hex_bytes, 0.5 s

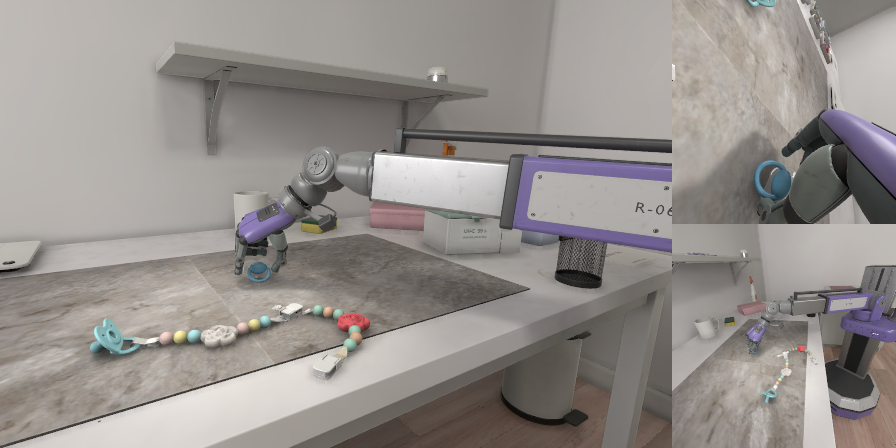R -145 227 695, -15 91 38, -94 -1 -34, 31, tips 15 13 122, 15 82 123, 7 37 87, -8 32 78, -18 32 71. Camera 255, 0 20 98, 100 -2 0

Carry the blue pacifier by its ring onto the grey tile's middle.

81D7FF83F800800800EF57FE83D7FC80177E802800800800800800800800800800
